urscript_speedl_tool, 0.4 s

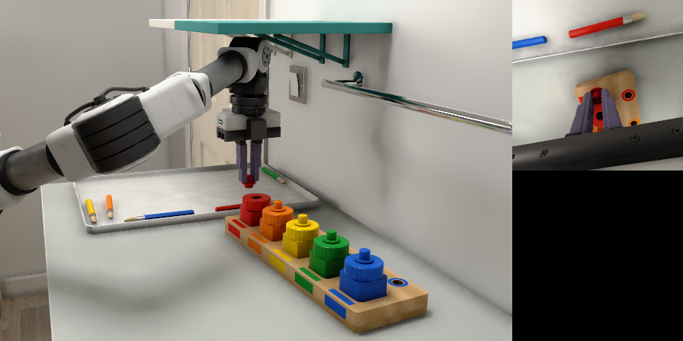R -12 294 1067, 0 100 1, 91 0 41, 13. Base. Camera 402, 0 26 97, 100 -1 0

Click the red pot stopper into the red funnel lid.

speedl(in_tool([-0.103, -0.009, 0.001, 0.00, 0.00, 0.00]), a=5)
rq_move(236)
set_base([0.000, 0.000, 0.000])
